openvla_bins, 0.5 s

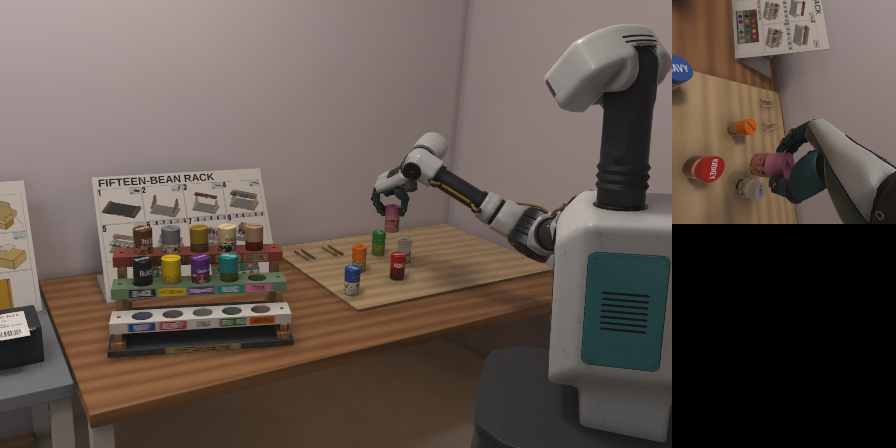R 145 -35 1671, 14 72 68, -93 -14 34, 32, tips 15 21 124, 23 67 126, 6 68 126, -10 42 56, -22 41 51. Base. Camera 612, 4 -96 -28

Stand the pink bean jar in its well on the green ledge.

67 132 55 132 59 107 46 128 128 128 128 128 128 128 128 128 128 128 128 128 128 128 128 128 128
